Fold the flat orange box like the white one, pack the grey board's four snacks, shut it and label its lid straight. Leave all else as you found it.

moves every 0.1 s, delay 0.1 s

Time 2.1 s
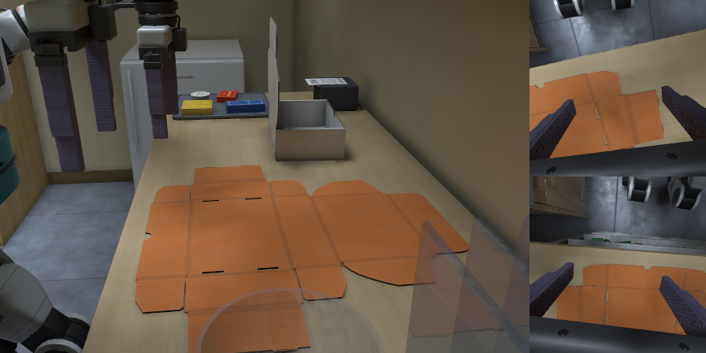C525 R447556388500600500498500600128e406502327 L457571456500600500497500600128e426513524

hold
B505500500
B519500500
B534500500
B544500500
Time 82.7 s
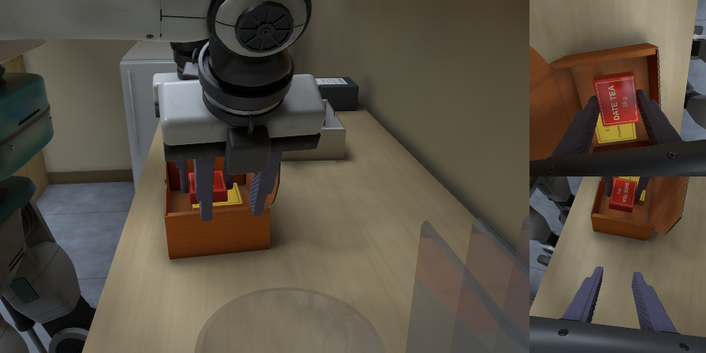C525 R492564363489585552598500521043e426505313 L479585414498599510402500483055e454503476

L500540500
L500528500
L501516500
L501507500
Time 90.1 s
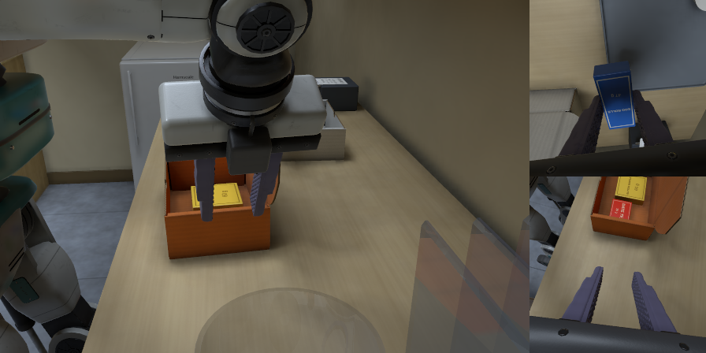C525 R492564363489585552598500521043e426505313 L485572566540591507483500599044e384517576

L482500437
L482502436
Re499500500 L482502436e519489498
L484502436e528483496
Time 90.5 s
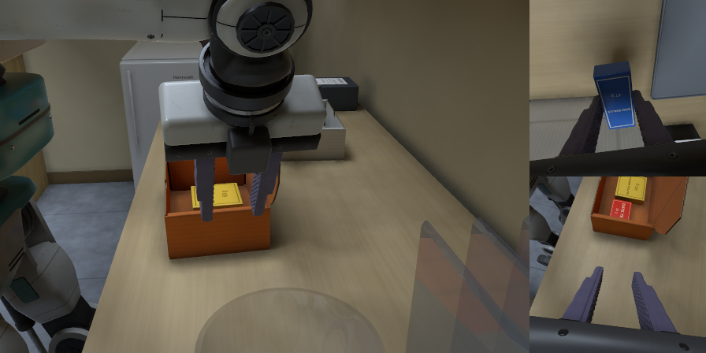C525 R492564363489585552598500521043e426505313 L478571542540591507483499599044e386516576

L485501436e537478492
L487502436e547476486
L489502436
L491502435
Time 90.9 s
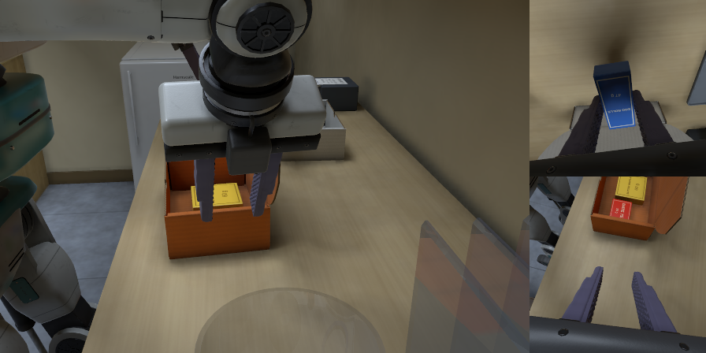C525 R492564363489585552598500521043e426505313 L472572515541591508483499599044e402507572

L494502434
L498502434
L502502435e556482442
L508502435e548487438
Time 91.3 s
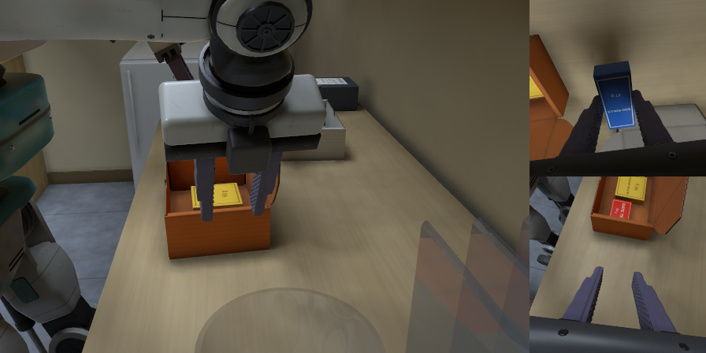C525 R492564363489585552598500521043e426505313 L469573483540591508483499599044e430497554

L513502435e540493438
L517503436
L519504438
L519510443
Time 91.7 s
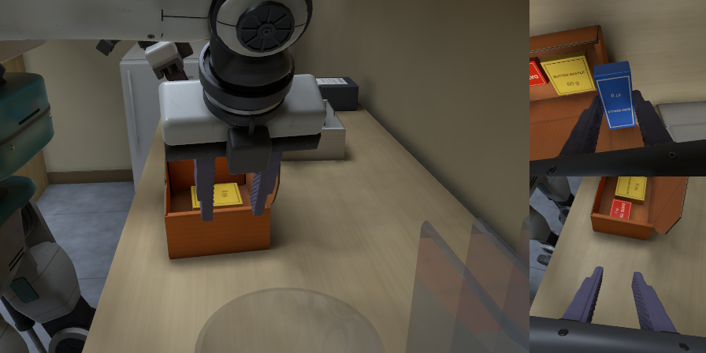C525 R492564363489585552598500521043e426505313 L475574455540591508483499599044e449493526

L517516451
L511512471
L505504490
hold
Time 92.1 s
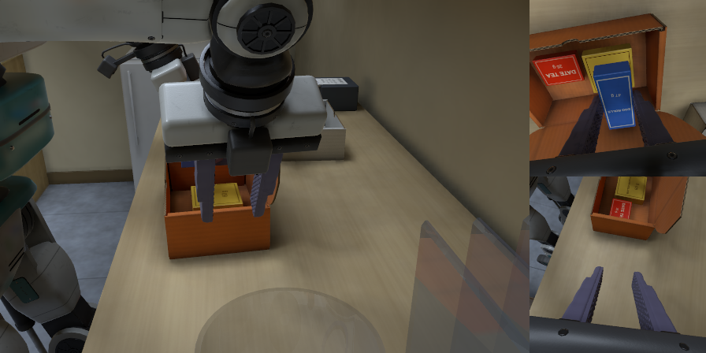C525 R492564363489585552598500521043e426505313 L480579438540592507483499599044e455497506

hold
hold
hold
hold
L501500501
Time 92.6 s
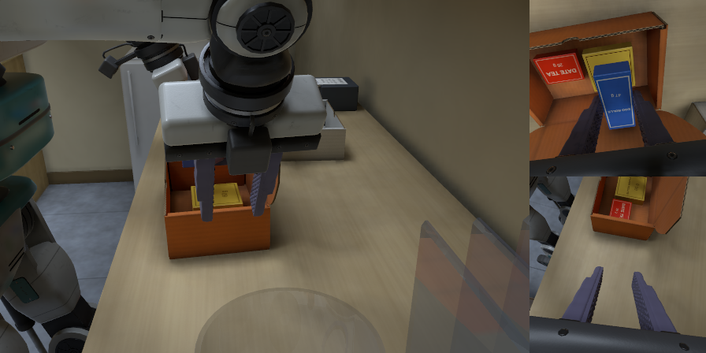C525 R492564363489585552598500521043e426505313 L481579438540591507483500599044e455498506

hold
hold
hold
L500512500
L500524500
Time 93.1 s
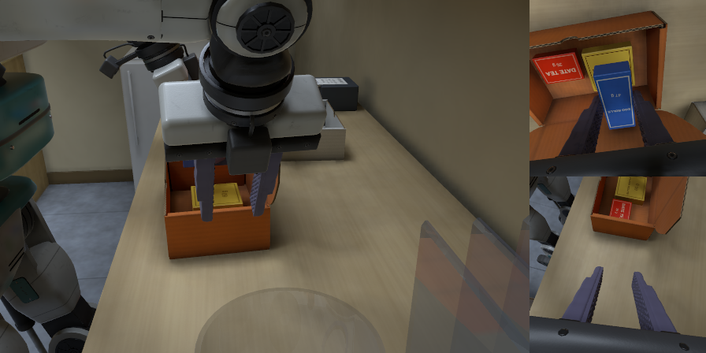C525 R492564363489585552598500521043e426505313 L481579438540591507483500599044e455498507

L499530500
L499528499
L499521499
L500513500
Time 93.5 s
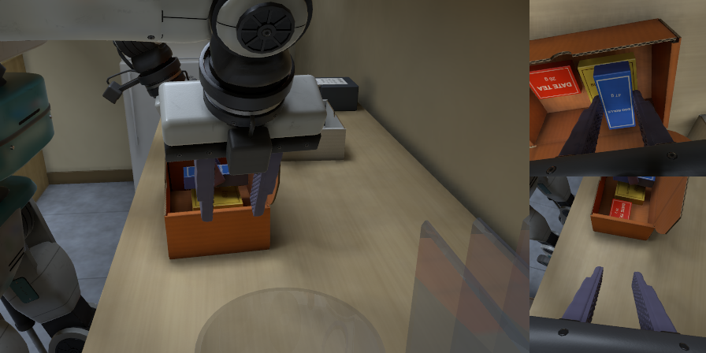C525 R492564363489585552598500521043e426505313 L481590438540591507483500599044e457504505

L501506500
L500502500500499500512
hold
hold
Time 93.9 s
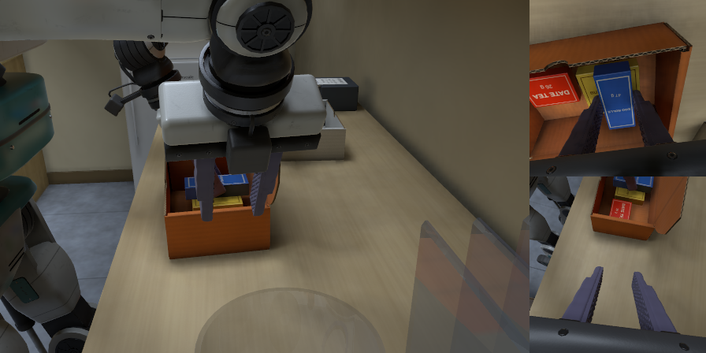C525 R492564363489585552598500521043e426505313 L481594438540591507483500599044e457506504

hold
hold
hold
L500496500
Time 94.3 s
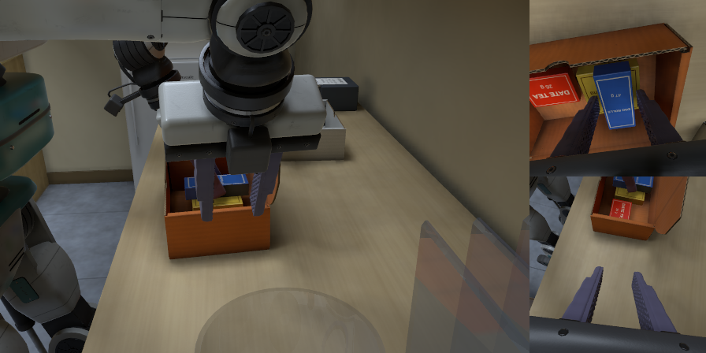C525 R492564363489585552598500521043e426505313 L481594438540591507483500598056e457506504

L500473501
L499451504
L494453519499497501500
L488469537498493502519e488479537
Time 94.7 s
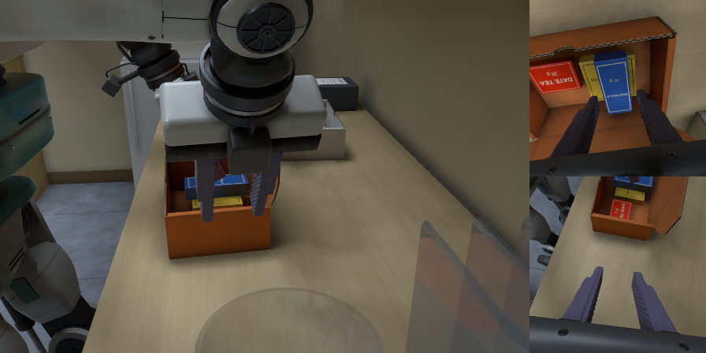C525 R492564363489585552598500521043e426505313 L481583439540591507483500598056e456500506

L484484551498491502500
L481493558498490503500
L480497561498489503500
L482497562498488503500
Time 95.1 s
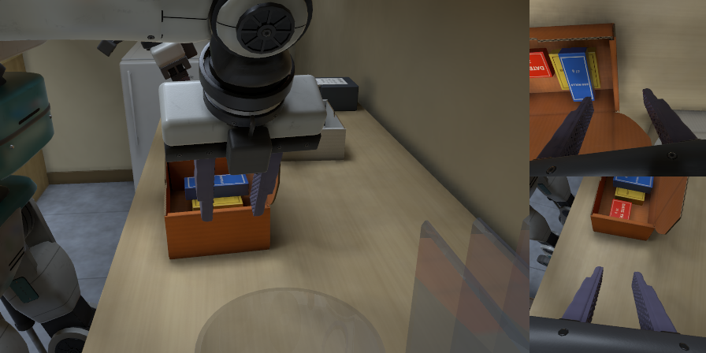C525 R492564363489585552598500521043e426505313 L474574459537593508471503596075e449494527

L485498563498488504500
L487499563497487504500e455508556
L489500564497486504500e449511552
L491500564497486504500
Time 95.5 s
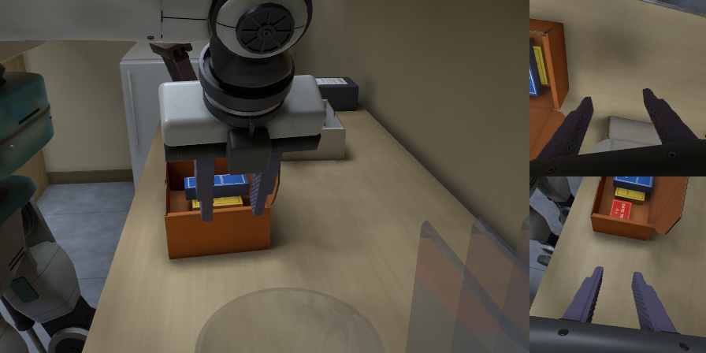C525 R492564363489585552598500521043e426505313 L467573486531595510454506589075e432497552

L493500564497486504500
L493500564498486504500
L493500564498486504500
L494500564497486504500
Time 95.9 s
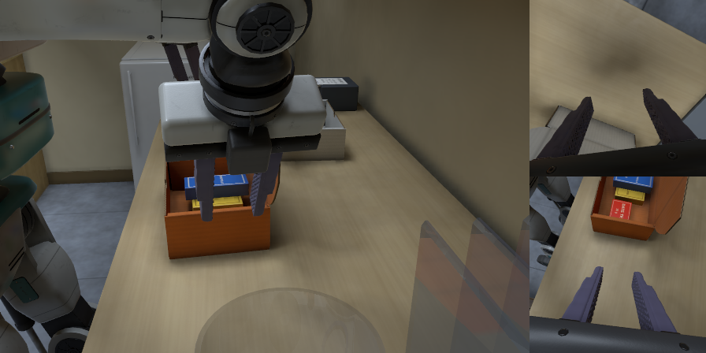C525 R492564363489585552598500521043e426505313 L463572513523597510437508577075e407506570

L494500564497485504500
L494500564498485504500
L494500564498486504500
L494500564497486504500
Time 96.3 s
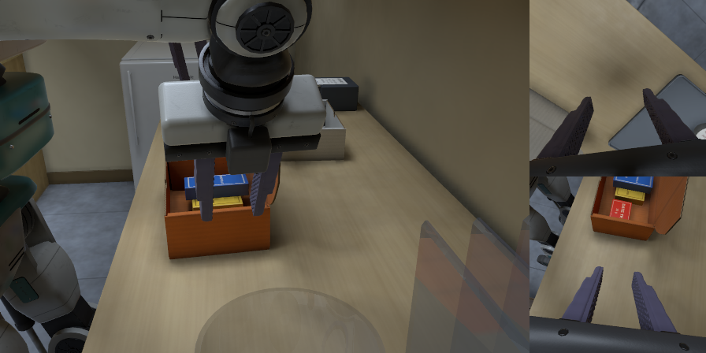C525 R492564363489585552598500521043e426505313 L460572541516598508421507561075e387515575

L494500564497486504500
L494500565498486504500
L494500565498485504500
L494500564498485504500
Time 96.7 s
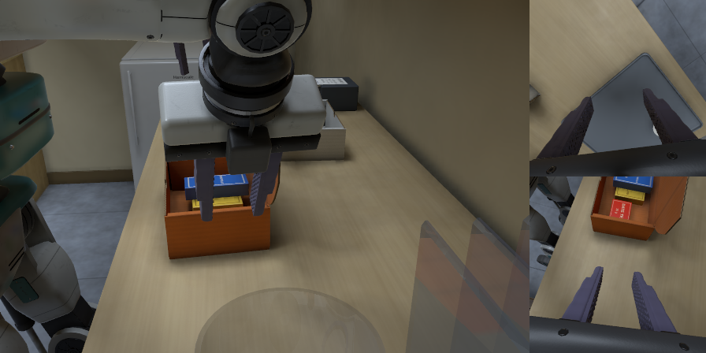C525 R492564363489585552598500521043e426505313 L457572568508600505410505544075e378518576

L494501564498486504500
L495505562498487504500
L497523550499489503500
L498538535500492502500
